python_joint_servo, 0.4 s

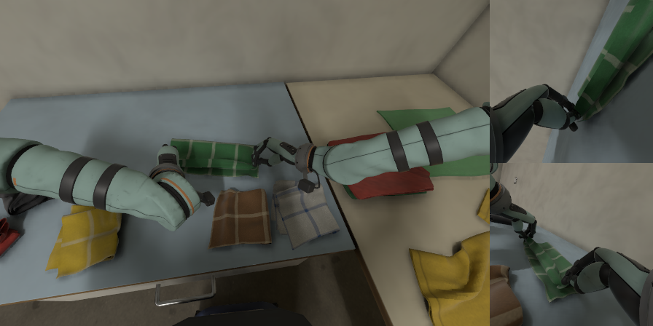R joints 108 68 -119 121 126 28 -18, 516 -69 152, 5 60 -80, 81 44 39, 0, tips 13 48 98, 17 36 101, 5 44 104. L joints 94 50 -94 128 75 -141 156, 524 151 151, 35 39 -85, -92 -4 -40, 0, tips 17 -43 102, 17 -49 106, 4 -29 100. Torso joints 128. Base. Head -5 38. Camera 227 -8 567, 57 -7 -82, -8 -100 2
right.servo_j([1.881, 1.186, -2.083, 2.104, 2.196, 0.483, -0.310])
right.gripper.move(0.000)
right.move_thumb(0.013, 0.048, 0.098)
right.move_index(0.017, 0.036, 0.101)
right.move_middle(0.005, 0.044, 0.104)
left.servo_j([1.648, 0.867, -1.641, 2.237, 1.309, -2.469, 2.715])
left.gripper.move(0.000)
left.move_thumb(0.017, -0.043, 0.102)
left.move_index(0.017, -0.049, 0.106)
left.move_middle(0.004, -0.029, 0.100)
torso.move(0.128)
base.move(0.000, 0.000, 0.000)
head.move(-0.087, 0.664)

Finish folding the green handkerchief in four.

right.servo_j([1.920, 1.169, -2.153, 2.170, 2.265, 0.636, -0.455])
right.move_thumb(0.016, 0.062, 0.089)
right.move_index(0.016, 0.026, 0.095)
right.move_middle(0.004, 0.036, 0.100)
left.servo_j([1.638, 0.872, -1.649, 2.258, 1.286, -2.477, 2.722])
left.move_thumb(0.017, -0.066, 0.087)
left.move_index(0.016, -0.025, 0.094)
